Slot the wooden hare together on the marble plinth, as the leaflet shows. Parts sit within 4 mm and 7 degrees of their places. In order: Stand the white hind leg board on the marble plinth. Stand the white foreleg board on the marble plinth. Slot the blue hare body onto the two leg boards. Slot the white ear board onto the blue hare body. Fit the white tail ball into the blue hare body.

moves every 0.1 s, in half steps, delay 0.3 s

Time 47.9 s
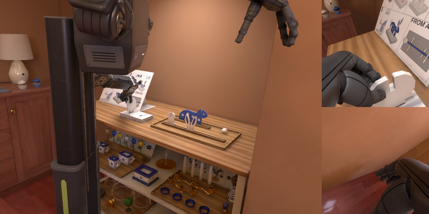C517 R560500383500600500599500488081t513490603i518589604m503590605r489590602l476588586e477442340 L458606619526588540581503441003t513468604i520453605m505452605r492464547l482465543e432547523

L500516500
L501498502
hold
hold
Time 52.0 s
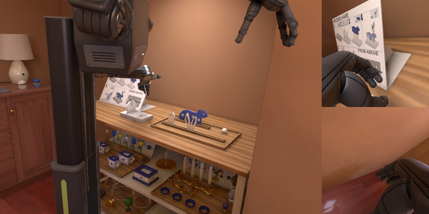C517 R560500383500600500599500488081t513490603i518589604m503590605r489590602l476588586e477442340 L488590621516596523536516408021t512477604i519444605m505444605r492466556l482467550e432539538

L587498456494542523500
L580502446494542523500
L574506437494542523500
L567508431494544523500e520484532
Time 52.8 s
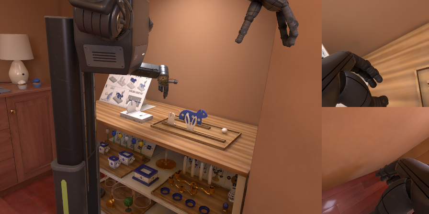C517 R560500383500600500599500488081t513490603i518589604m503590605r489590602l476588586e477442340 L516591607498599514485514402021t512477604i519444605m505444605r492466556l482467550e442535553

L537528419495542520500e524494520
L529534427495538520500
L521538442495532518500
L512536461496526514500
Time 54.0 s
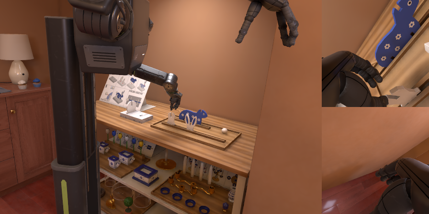C517 R560500383500600500599500488081t513490603i518589604m503590605r489590602l476588586e477442340 L527602583480597514441500419021t512477604i519444605m505444605r492466556l482467550e450533560

L490532503
L487552506
L486562508t500499500i500501500e507520488
L486562508t500496500i500504500m500504500e507518488
L487552506
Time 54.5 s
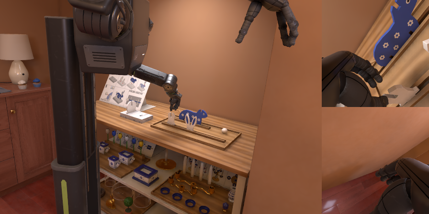C517 R560500383500600500599500488081t513490603i518589604m503590605r489590602l476588586e477442340 L526604583480597514441499419021t512477604i519444605m505444605r492466556l482467550e450534559

L490534503t500496500i500505500m500504500
L494518502t500497500i500505500m500504500
Lt500497500i500505500m500504500
Lt500497500i500505500m500504500
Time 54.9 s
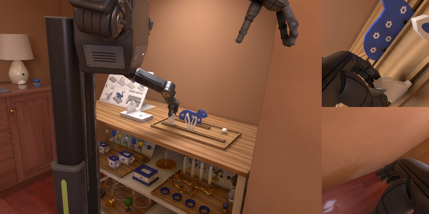C517 R560500383500600500599500488081t513490603i518589604m503590605r489590602l476588586e477442340 L524614585480597514441499419016t512475604i519447605m505447605r492466556l482467550e451537557

Lt500496500i500505500m500504500
Lt500498500i500503500m500504500
Lt500501500i500500499m500502500
Lt501493498i499504498m500502499r500500499l500500499
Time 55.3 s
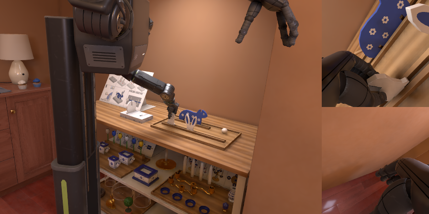C517 R560500383500600500599500488081t513490603i518589604m503590605r489590602l476588586e477442340 L524617585480597514441499419007t512471604i520452606m505451605r492466556l482467550e452538556

Lt502486495i499507497m500504497r500500497l500500498
Lt502480492i498509497m499506496l501500498
L498500499t502482493i498509497l501499498
L496500499m499507497r500500498l501499498
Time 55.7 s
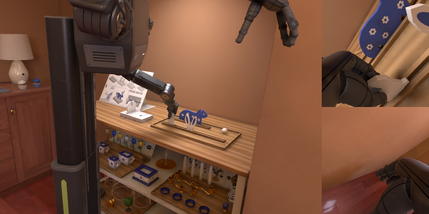C517 R560500383500600500599500488081t513490603i518589604m503590605r489590602l476588586e477442340 L524617585480597514441499419006t512472605i520454605m505453605r492466556l482467550e452538556

Lt502484494i498510496r500500498l500500498
Lr500500498l500500498
hold
Lr500500498l500500498
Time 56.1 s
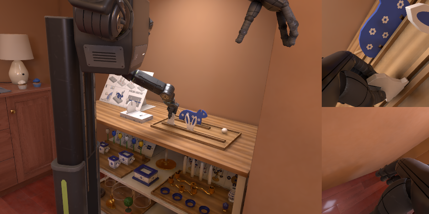C517 R560500383500600500599500488081t513490603i518589604m503590605r489590602l476588586e477442340 L524617585480597514441500419003t513469604i520454606m505453604r492466553l483467547e452538556

hold
L498490499
L498472499r500499498l500499499
L499450498500504500500
L499430498500510500500
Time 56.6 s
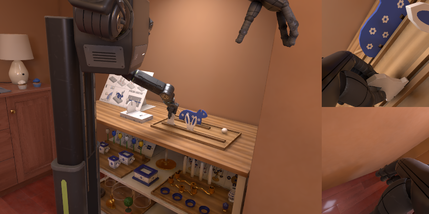C517 R560500383500600500599500488081t513490603i518589604m503590605r489590602l476588586e477442340 L524617585480597514441500419003t513469604i520454605m505454605r492466549l482467544e451538556

L498422501500520500500
L492426509501532502500r499499499l500499499e465440523
L485438519501540502500e458442514
L478452533501546502500e456444506
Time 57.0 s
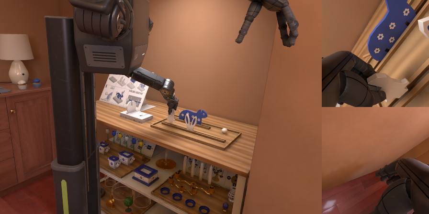C517 R560500383500600500599500488081t513490603i518589604m503590605r489590602l476588586e477442340 L524609585481597514439500421003t513469604i520454605m505454605r492465548l482466543e449535558

L471464544500546500500e457444504
L465474552500548500500e460450499
L459480553500548500500e461470486
L455486554500546500500e461490474
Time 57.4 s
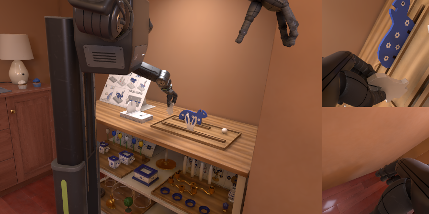C517 R560500383500600500599500488081t513490603i518589604m503590605r489590602l476588586e477442340 L521599589483597518423499437003t512469604i520454605m505454605r491464547l482465543e443525561

L452490551502546499500e464502469
L448494550502546499500e471506471
L445496547502546499500e476506476
L442498544502546499500t501484493r500499500e484508482
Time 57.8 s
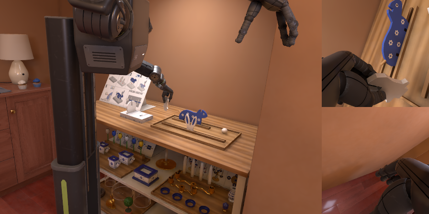C517 R560500383500600500599500488081t513490603i518589604m503590605r489590602l476588586e477442340 L515596598488597521408498460003t512469604i520454605m505454605r491464547l482465543e436519560

L440500538502546499500e487508483
L439504532502548499500e492520479
L437506526502548499500e497536476
L435510521501548498500e505546474
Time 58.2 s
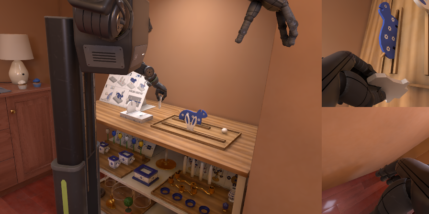C517 R560500383500600500599500488081t513490603i518589604m503590605r489590602l476588586e477442340 L506596606494597524401497485003t512469604i520454605m505453605r491464547l482465543e432519555

L434514515500548500500e512548478
L432518511500548500500e518544484
L435522506500548500500e523538493
L437528504500548500500
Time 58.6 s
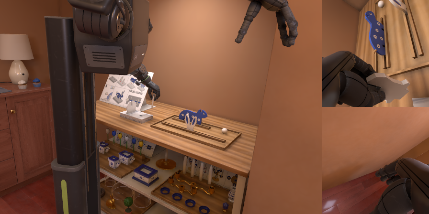C517 R559500383500600500599500488081t513490603i518589604m503590605r489590602l476588586e477442340 L496597610501597525401498512003t512469603i520454605m504453605r491464547l482465543e431524552

L442532500501546502500
L450536500501544502500
L463536500501538502500e531500529
L477532500501530502500
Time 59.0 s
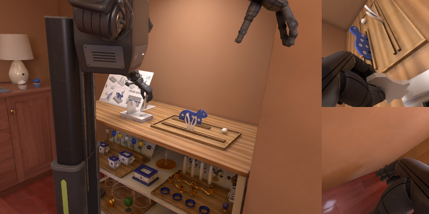C517 R559500383500600500599500488081t513490603i518589604m503590605r489590602l476588586e477442340 L485601612508597524408498538003t512469603i520454605m504453605r491464547l482465543e434531550

L487524499501520502500
hold
hold
hold
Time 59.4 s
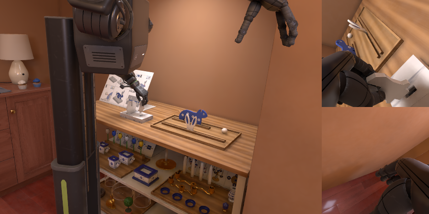C517 R559500383500600500599500488081t513490603i518589604m503590605r489590602l476588586e477442340 L480607612513597522417498556003t512469603i520454605m504453605r491464547l482465543e439532553

L498500499
hold
Lt502485495m500508496
hold
L498502501492500494500
L498508499483500486500
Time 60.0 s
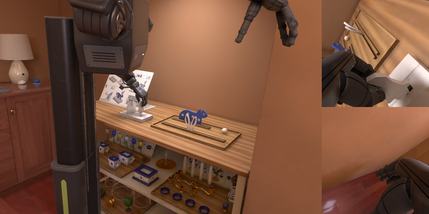C517 R559500383500600500599500488081t513490603i518589604m503590605r489590602l476588586e477442340 L479608612513597522419497559003t512469603i520454605m504453605r491464547l482465543e441532555

L498510499483498486500
L500512500489498491500e535502521
L500512500e523498516
L499514498
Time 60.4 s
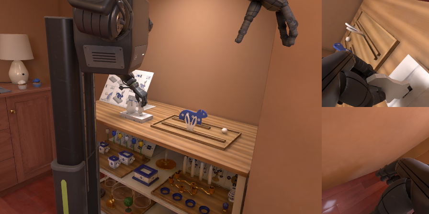C517 R559500383500600500599500488081t513490603i518589604m503590605r489590602l476588586e477442340 L479609612515597518419502559003t512470604i519454605m505453605r491464547l482465543e444533556

L498512499
L499514498
L500514500
L498516499
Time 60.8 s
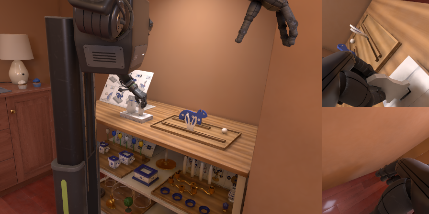C517 R560500383500600500599500488081t513490603i518589604m503590605r489590602l476588586e477442340 L479611612519597513419508558003t512470604i519454605m505453605r491464547l482465543e449533559

L500514500
L499510498
hold
hold
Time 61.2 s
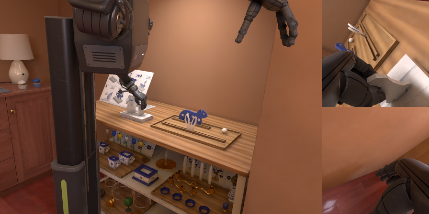C517 R560500383500600500599500488081t513490603i518589604m503590605r489590602l476588586e477442340 L479614612519597513419508558003t512470604i519454605m505453605r491464547l482465543e453535560

hold
hold
Lt502488496i499506498m500506497
L498498499t501497499i500502499m500502499
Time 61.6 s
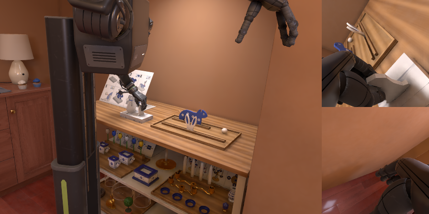C517 R560500383500600500599500488081t513490603i518589604m503590605r489590602l476588586e477442340 L479615612519597513419508558003t511470604i519454605m505453605r491464547l482465543e454535560

Lt500501500i500499500m500499500
L498496499t500501500i500499500m500499500
L494478495t500502500i500498500m500498500
L491456492t500502500i500498500m500497500
L484424488t500506500i500492500m500494500r500500501l500500501
L484402488500498500500t501505500i500492500m500493500r500502503l500501503e407448473
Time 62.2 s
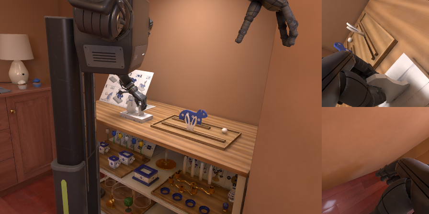C517 R560500383500600500599500488081t513490603i518589604m503590605r489590602l476588586e477442340 L479615612519597513419508558007t511472604i520453606m505452605r491464547l482465543e453535560

L507406502500486500500t501504500r500503504l501503504e430454481
L540426522500472500500i500497500r500501504l500501503e463464494
L570452540500460500500r500500503e495488506
L589472549500454500500r500500502l500500501e519510507
